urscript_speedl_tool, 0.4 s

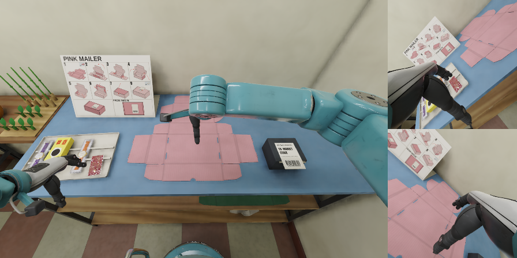R 10 381 336, 0 100 0, 0 0 100, 96, tips 15 -12 123, 21 106 124, 4 106 125. L -361 461 181, 0 100 0, 0 0 -100, 96, tips 15 12 123, 21 -106 124, 4 -106 125. Base. Head 0 50. Camera 606, 0 76 64, 100 0 0

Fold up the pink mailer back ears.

speedl(in_tool([0.000, 0.000, 0.000, 0.00, 0.00, 0.00]), a=5) # right
rq_move(0) # right
set_thumb([0.000, 0.000, 0.000]) # right
set_index([0.000, 0.000, 0.000]) # right
set_middle([0.000, 0.000, 0.000]) # right
speedl(in_tool([0.000, 0.000, 0.000, 0.00, 0.00, 0.00]), a=5) # left
rq_move(59) # left
set_thumb([0.000, 0.000, 0.000]) # left
set_index([-0.014, 0.000, 0.000]) # left
set_middle([0.004, 0.149, -0.091]) # left
set_base([0.000, 0.000, 0.000])
set_head([0.00, 0.00])
